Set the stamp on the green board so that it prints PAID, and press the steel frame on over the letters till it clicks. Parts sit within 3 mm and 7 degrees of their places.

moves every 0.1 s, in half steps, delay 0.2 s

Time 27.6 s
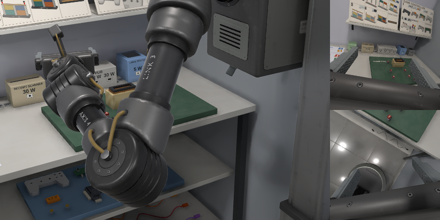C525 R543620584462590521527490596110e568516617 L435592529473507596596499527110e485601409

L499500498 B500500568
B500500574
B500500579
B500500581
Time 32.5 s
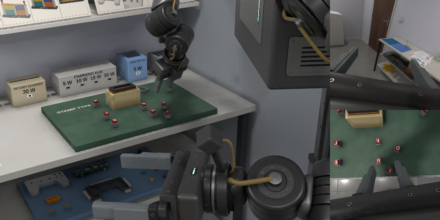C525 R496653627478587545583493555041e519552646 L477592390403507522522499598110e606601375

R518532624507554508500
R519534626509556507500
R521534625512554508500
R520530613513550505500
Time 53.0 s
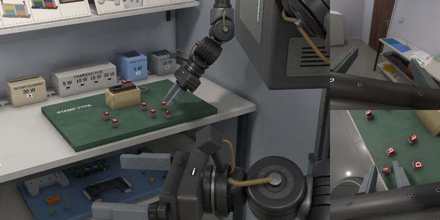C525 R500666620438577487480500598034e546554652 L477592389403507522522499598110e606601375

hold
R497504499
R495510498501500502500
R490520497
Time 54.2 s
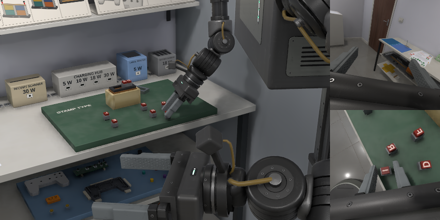C525 R497673619437577487479500598034e541562650 L477592389403507522522499598110e606601375

R500500500500500500482
hold
hold
hold
R500502500
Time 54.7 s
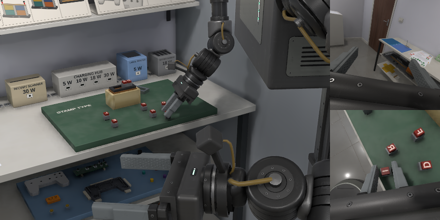C525 R497674619437577487480500598022e541562650 L477592389403507522522499598110e606601375

hold
R500502500500500500495
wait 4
R498494501
R495484504500498500500
R483466511500496500500
R470450521500492500500
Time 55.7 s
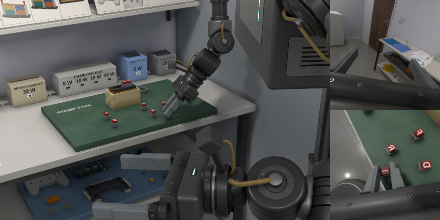C525 R496672619437577487479500598021e542560650 L477593389403507522522499598110e606601375

R450434536500488500500
R436428545500484500500
R423430555498484501500
R417436560500482500500
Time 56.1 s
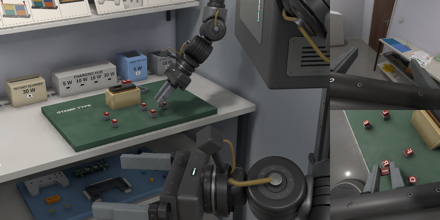C525 R487660626438577482472499596021e547548653 L477592389403507522522499598110e606601375

R412444566500482500500
R411452567500482500500
R414474563500484500500
R418494557500484500500
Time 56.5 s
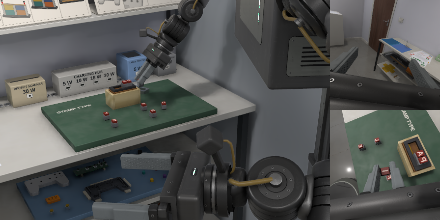C525 R472650637440576475461500592021e549543653 L477592389403507522522499598110e606601375

R435516546502488499500
R451530533502490499500
R475532519
R490524508
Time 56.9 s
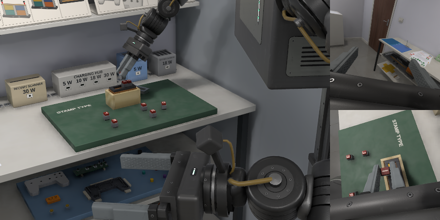C525 R457649648444577469452500588021e540549652 L477592389403507522522499598110e606601375

R501512502500500500500
hold
hold
hold
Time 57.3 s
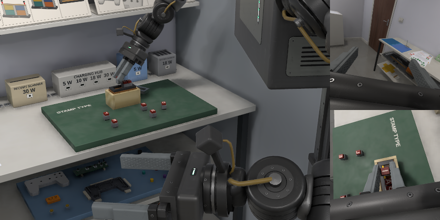C525 R455654650444577468450500587021e535553650 L477592389403507522522499598110e606601375

hold
R501500502
R503504503
R505506502
R504508500
R503508501500498500500
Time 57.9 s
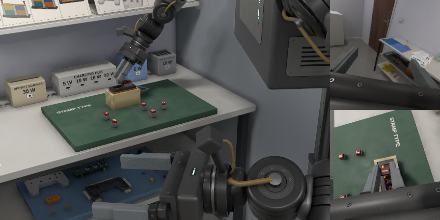C525 R455654650444577468450500587021e535554650 L477592389403507522522499598110e606601375

R500510500
R500510500
R500508500
R501508502
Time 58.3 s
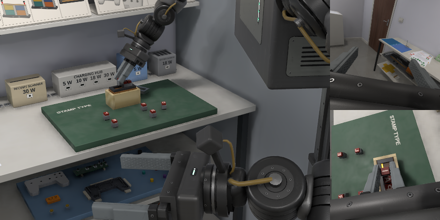C525 R456656650444577467450500586021e534555650 L477592389403507522522499598110e606601375

R501508502
R501508502
R501506502
R500506500
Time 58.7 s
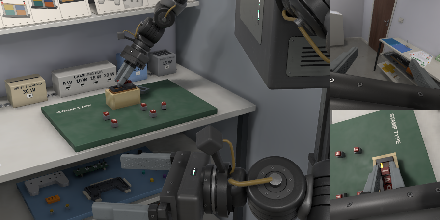C525 R456657650444576467450500586021e533556649 L477592389403507522522499598110e606601375

R500506500
R500506500
hold
hold
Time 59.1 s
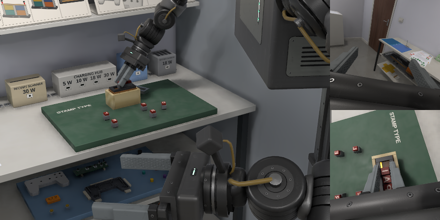C525 R456659650444576467450500586021e533557649 L477592389403507522522499598110e606601375

R500500500500500500513
hold
R500498500
hold
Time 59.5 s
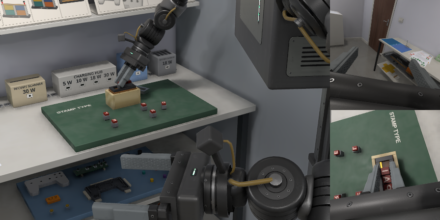C525 R456659650444576468450500586029e533557649 L477593389403507522522499598110e606601375

R500492500
R502486499500502500500
R512472497500506500500
R525462492500510500500
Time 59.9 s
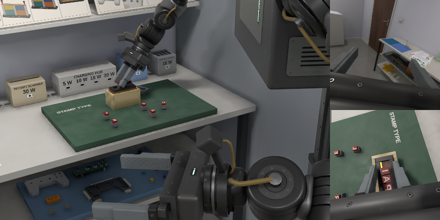C525 R456658650444576468450500586034e534556650 L477592389403507522522499598110e606601375

R549464487500514500500
R570476480500518500500
R587500475500522500500
R594522472500524500500
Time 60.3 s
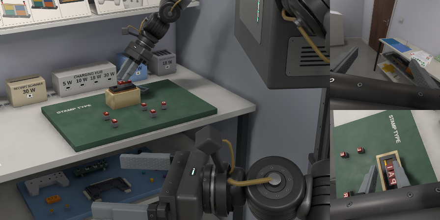C525 R463652648442577472457500590034e544547652 L477593389403507522522499598110e606601375

R598544471500526500500
R597552473500526500500
R587552475500522500500
R573546479500518500500
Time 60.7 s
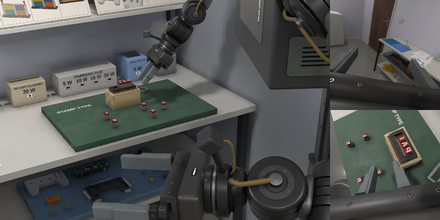C525 R482657643438577483473499596034e549545653 L477592389403507522522499598110e606601375

R552536485500514500500
R533524491500510500500
R516512496
hold
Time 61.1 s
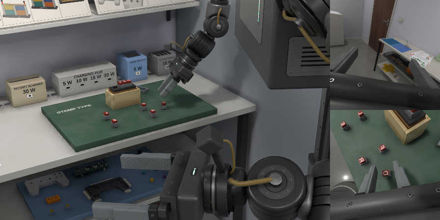C525 R495665639437577491485499599034e548551652 L477592389403507522522499598110e606601375

hold
hold
R497504497
R495510498498500501500
R490520497
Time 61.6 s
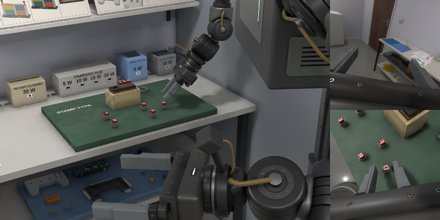C525 R497666639436577492486499599034e548551652 L477592389403507522522499598110e606601375

R489524500e481522495
R489526500500498500500
R491522499
R497518497
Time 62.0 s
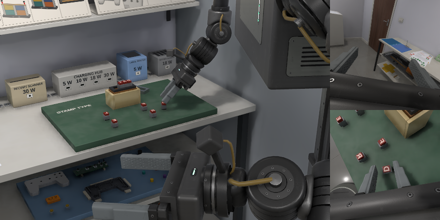C525 R495670638436576491486500599034e544556651 L477592389403507522522499598110e606601375

R497510499
R498504501
hold
hold
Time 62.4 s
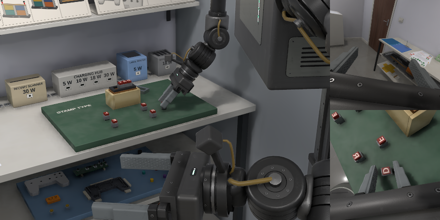C525 R494673638436576491485500599034e543558651 L477592389403507522522499598110e606601375

R500500500500500500482
hold
hold
hold
hold
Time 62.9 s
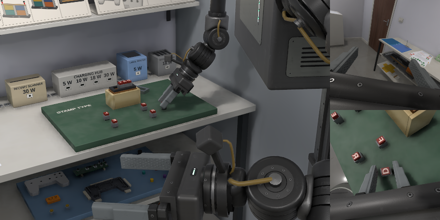C525 R494673638436576490485500599022e543558651 L477592389403507522522499598110e606601375

hold
R500502500500500500495
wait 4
R498492501
R494480500500498500500
R478460505500494500500
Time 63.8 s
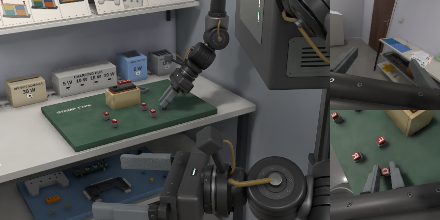C525 R494673638436576490485500599021e543558651 L477593389403507522522499598110e606601375

R460442508500488500500
R436426513500482500500
R416420517499478498500
R402424520499476498500
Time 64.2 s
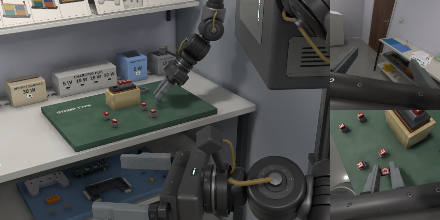C525 R486662640437576486478500598021e547549653 L477592389403507522522499598110e606601375

R395432523500476500500
R393454524500476500500
R395476523500476500500
R414506518500480500500
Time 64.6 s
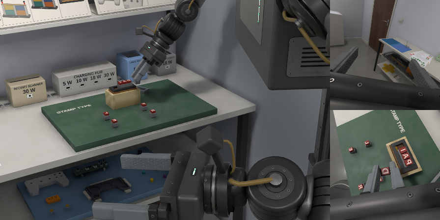C525 R466649645440576475462500592021e546545653 L477592389403507522522499598110e606601375

R438526512502484499500
R466530507502490499500
R486524503
R499514503
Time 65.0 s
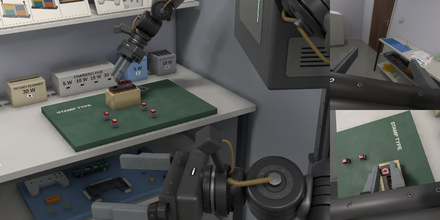C525 R452652647444577469451500587021e536552651 L477593389403507522522499598110e606601375

R502506499500500500500
hold
hold
R500500500
R503500501
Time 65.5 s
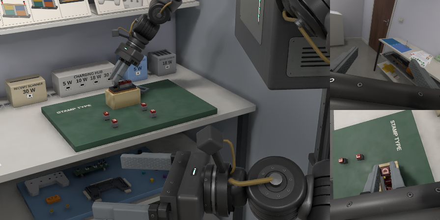C525 R452654648445577468451500587021e533555650 L477592389403507522522499598110e606601375

R505504502
R505508502499500503500
R503510501
R500510500
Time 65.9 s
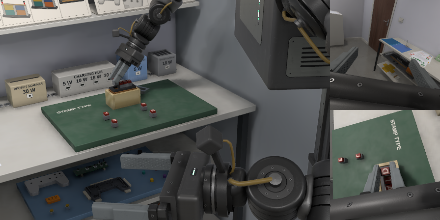C525 R452655648444577468451500587021e533555650 L477592389403507522522499598110e606601375

R500510500
R500510500
R501508502
R501506502
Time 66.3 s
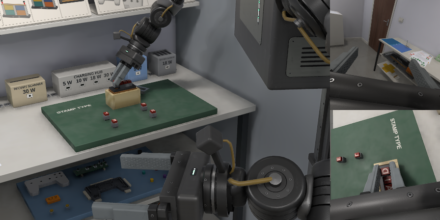C525 R452657648444576468451500587021e532557649 L477592389403507522522499598110e606601375

R501506502
R501506502
R502506499
R502506499
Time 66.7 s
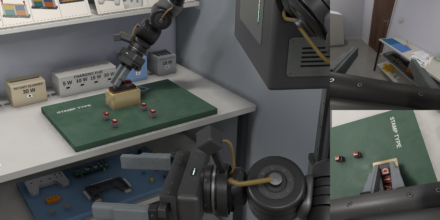C525 R452658648444576468450500587021e532558649 L477592389403507522522499598110e606601375

hold
hold
R500500500500498500530
hold
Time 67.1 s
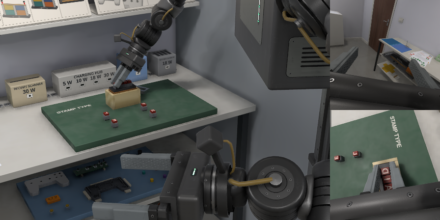C525 R453659648443576468451500587021e531558649 L477593389403507522522499598110e606601375

R498498501
R500496500
R500490500500502500500
R503484503500506500500
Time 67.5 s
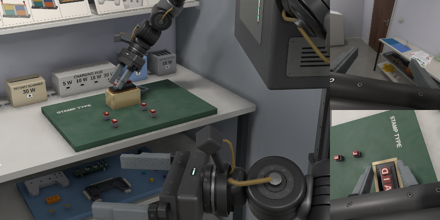C525 R452658648444576467450500587051e531558649 L477592389403507522522499598110e606601375

R508470514500516500500
R517460530501528502500
R528460551499544503500
R541472570500558504500
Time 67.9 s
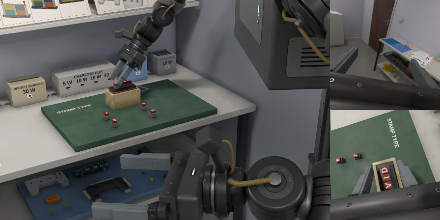C525 R454653651440576474459500591051e536553651 L477593389403507522522499598110e606601375

R549494582500564504500
R553516587500568504500
R549540584500568506500
R547556578500570506500
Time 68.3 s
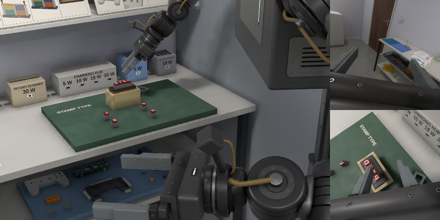C525 R463651666433574501501500600051e544548653 L477592389403507522522499598110e606601375

R538564562502564506500
R529564544503554503500e467546488
R518552527503540503500
R508534514503526501500
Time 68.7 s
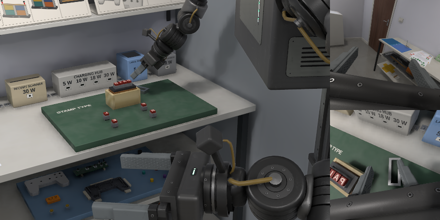C525 R471661679436572528540500591051e543553652 L477592389403507522522499598110e606601375

R504520505502514499500
hold
R500500500500500500500
hold
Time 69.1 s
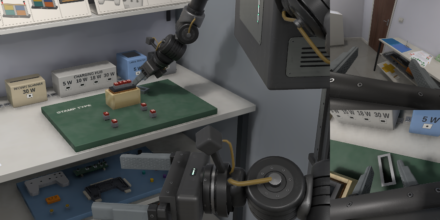C525 R473668682441571539555499583051e538560650 L477593389403507522522499598110e606601375

R500500500
R499504498
R497510499
R496516502
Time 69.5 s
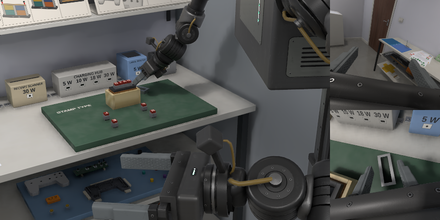C525 R473668682441571539555500584051e538560650 L477592389403507522522499598110e606601375

R493524503
R491526504
R491526504498500501500
R493520505
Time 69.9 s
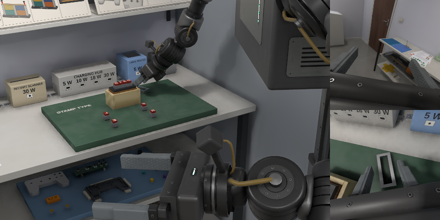C525 R472672682441571539555500584051e536563649 L477592389403507522522499598110e606601375

R496514502
R498506501
R498502501
hold
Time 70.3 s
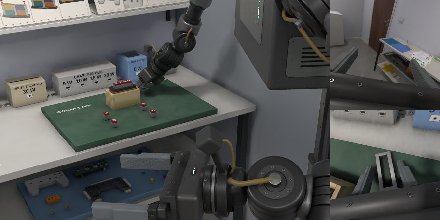C525 R470675683441571538555500584051e534567647 L477592389403507522522499598110e606601375

hold
R500500500500500500460
R500500500500500500460
R500500500500500500460
R500500500500500500460
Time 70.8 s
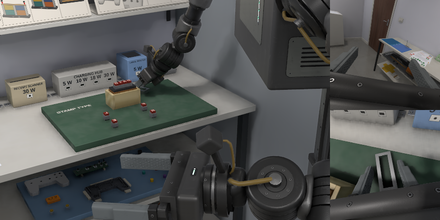C525 R470676683441571538555500584043e534568647 L477592389403507522522499598110e606601375

R500500500500500500490
R500500500500500500490
R500500500500500500490
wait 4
R499494498500498500500
R499484498500496500500
R498468494500486500500
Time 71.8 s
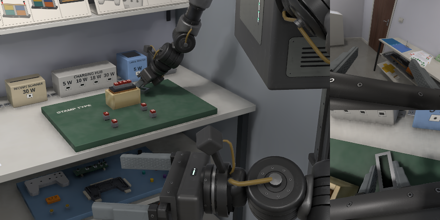C525 R470675683441571538554500584034e534567647 L477592389403507522522499598110e606601375

R495452487500474500500
R490438476500460500500
R486430465500448500500
R481432454500442500500
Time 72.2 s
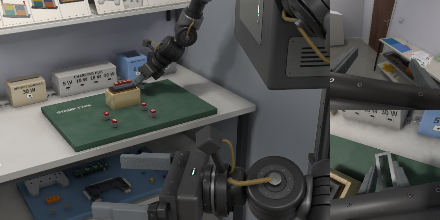C525 R469668681437571531544500590034e536563649 L477592389403507522522499598110e606601375

R477436443500438500500
R472446432500436500500
R472454425498436501500
R471468423498438501500
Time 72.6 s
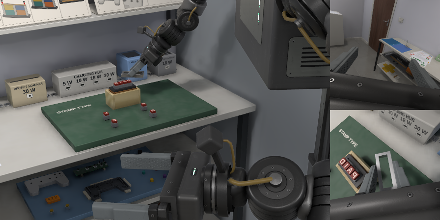C525 R465654669430571500499499600034e543551652 L477592389403507522522499598110e606601375

R474482426498442501500
R479500437500452500500
R486510454500464500500
R490514471500476500500
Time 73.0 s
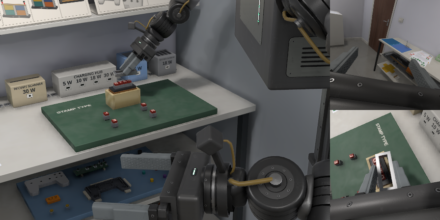C525 R459650655435571472460500592034e540551652 L477592389403507522522499598110e606601375

R495512487500488500500
R498508496
hold
hold
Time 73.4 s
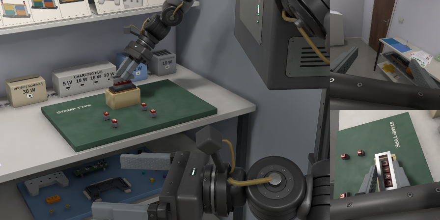C525 R458653651439571465450500587034e537554651 L477592389403507522522499598110e606601375

hold
R502502499
R503506501
R503510501
R502510499
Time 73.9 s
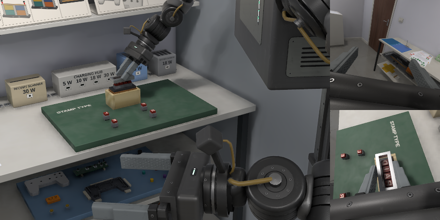C525 R458653651439571465450500587034e537554651 L477592389403507522522499598110e606601375

R500510500
R500510500
R500510500
R500510500
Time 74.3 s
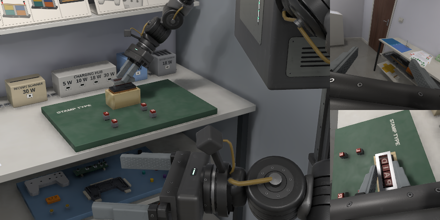C525 R458655651439571465450500587034e536556650 L477592389403507522522499598110e606601375

R500510500
R500512500
R500500500
hold
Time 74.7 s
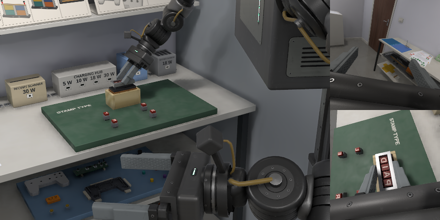C525 R458656651438571466450499587034e535557650 L477592389403507522522499598110e606601375

hold
hold
hold
hold
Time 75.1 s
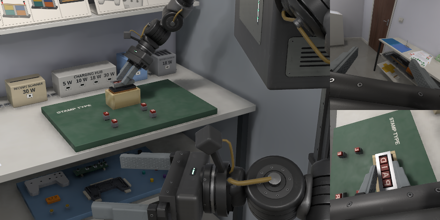C525 R458657651439571465450500587034e535557650 L477592389403507522522499598110e606601375

hold
R500498500
R500496500498500501500
R501496497
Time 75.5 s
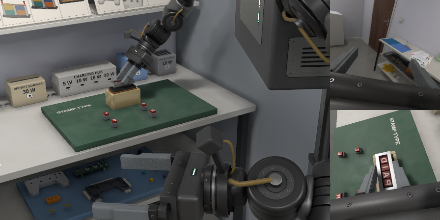C525 R458656651439571465450500587034e536557650 L477592389403507522522499598110e606601375

hold
R501502497
R500506500
R500510500
